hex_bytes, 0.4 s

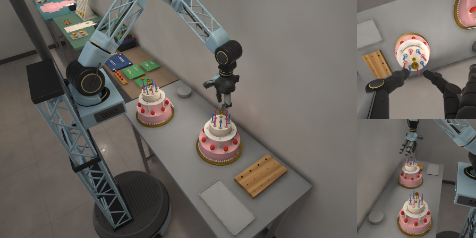R 157 733 861, -3 100 9, -23 -10 97, 34, tips 0 -30 176, 30 124 157, 0 28 179, -30 125 157. Camera 1075, -5 69 72, 100 8 0

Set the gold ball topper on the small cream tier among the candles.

80084C500800800800C66800800800800800800800800800800800800
